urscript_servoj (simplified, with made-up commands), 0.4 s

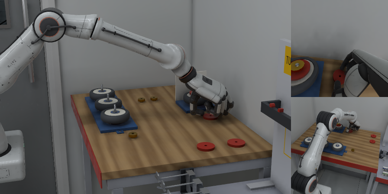R joints 9 39 73 -1 33 6, 859 -75 4, 11 25 -96, 92 -40 0, 26, tips 23 33 155, 24 99 157, 9 62 103, -14 57 91, -30 56 83. Torso joints 383. Base. Camera 220 -1579 590, 24 92 -30, 97 -26 -2
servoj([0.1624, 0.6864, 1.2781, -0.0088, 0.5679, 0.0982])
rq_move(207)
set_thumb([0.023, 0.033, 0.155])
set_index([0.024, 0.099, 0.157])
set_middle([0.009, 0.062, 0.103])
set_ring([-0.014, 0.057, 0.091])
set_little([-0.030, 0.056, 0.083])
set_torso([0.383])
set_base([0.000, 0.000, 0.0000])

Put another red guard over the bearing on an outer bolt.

servoj([0.1782, 0.5977, 1.3584, 0.0639, 0.5919, -0.0277])
rq_move(235)
set_thumb([0.024, 0.045, 0.152])
set_index([0.025, 0.090, 0.153])
set_middle([0.009, 0.061, 0.096])
set_ring([-0.014, 0.057, 0.085])
set_little([-0.029, 0.057, 0.078])
